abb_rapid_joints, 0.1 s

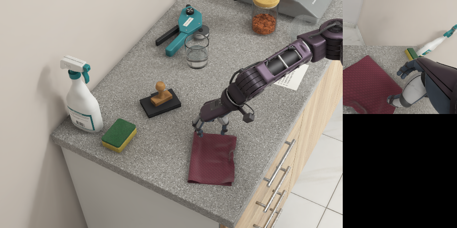R joints 60 83 -68 103 60 -54 44, 481 -422 996, 0 0 -100, 96 -26 0, 48, tips 13 9 105, 20 70 105, 5 70 105, -8 34 55, -18 33 50. Torso joints 717. Camera 757 489 2144, -12 -66 -75, -97 24 -5
MoveAbsJ [60.1,83.4,-67.6,103.2,60.0,-54.4,44.1], vmax, fine, tool0;
g_MoveTo 47.9;
Set_thumb [12.7,9.3,104.5];
Set_index [19.5,69.7,105.0];
Set_middle [5.5,70.0,104.9];
Set_ring [-8.4,34.1,55.4];
Set_little [-17.9,32.8,49.9];
Set_torso [716.6];

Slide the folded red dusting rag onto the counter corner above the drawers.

MoveAbsJ [61.1,90.3,-65.8,104.2,67.6,-53.9,37.0], vmax, fine, tool0;
g_MoveTo 49.2;
Set_thumb [12.8,8.5,104.5];
Set_index [19.5,70.2,105.0];
Set_middle [5.4,70.4,104.8];
Set_little [-17.7,32.9,49.8];
